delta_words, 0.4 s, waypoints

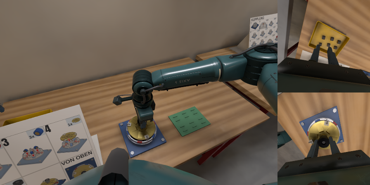R 11 461 292, 0 100 0, -27 0 96, 34. L -548 398 297, -1 100 2, 83 0 56, 26. Base. Head -8 45. Camera 566, 0 71 70, 100 0 0

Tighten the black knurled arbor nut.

R down 1 away 1 tipaway 0 open 15 L down 1 B500500500
